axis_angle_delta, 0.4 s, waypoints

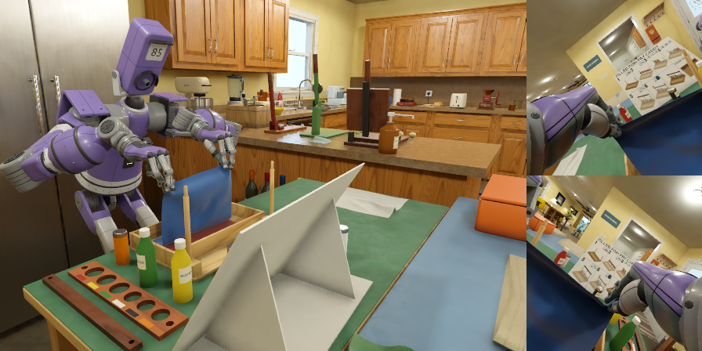R 660 -270 174, 50 1 -86, 86 1 50, 0, tips 13 40 125, 25 49 125, 6 51 126, -11 43 56. L 658 -60 190, 50 1 -87, -87 -1 -50, 0, tips 14 -40 126, 25 -48 125, 7 -49 126, -10 -43 56. Base. Camera 1346 -768 424, -60 76 -26, 79 62 1

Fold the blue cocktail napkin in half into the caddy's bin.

right position: 2.2 0.0 -2.1; rotation: -0.03 -0.94 -0.33 0.1; thumb: 0.3 1.5 -0.5; index: -0.3 -0.7 -0.3; middle: -0.1 -0.7 -0.3; ring: 0.0 0.0 0.0
left position: 2.1 0.0 -2.1; rotation: -0.62 -0.64 -0.46 0.1; thumb: 0.2 -1.8 -0.6; index: -0.3 0.6 -0.3; middle: -0.1 0.8 -0.4; ring: 0.0 0.1 0.0
